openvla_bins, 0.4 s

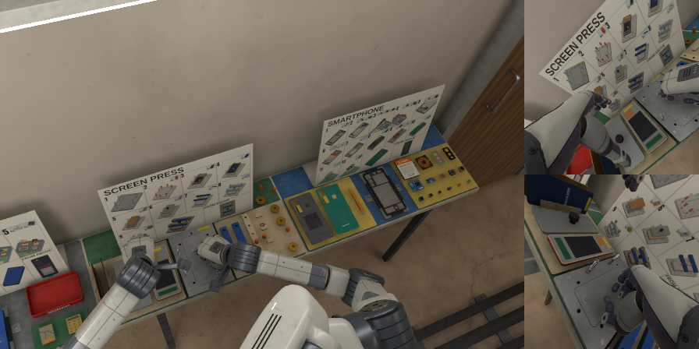R -155 260 1444, -11 49 86, -79 -57 22, 9, tips 18 29 106, 18 64 107, 6 43 74, -10 40 66, -22 39 60. L -291 229 1274, -8 51 86, 24 84 -48, 96, tips 15 12 123, 21 -106 124, 4 -106 125, -13 -107 122, -28 -104 102. Base. Camera 1404, 8 -51 -86

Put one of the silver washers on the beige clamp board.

128 131 133 128 128 128 25 128 128 128 128 128 128 128 128 128 128 128 128 128 128 128 128 128 128 128 128 128 255 128 128 128 128 128 128 128 128 128 128 128 128 128 128 128 128 128 128
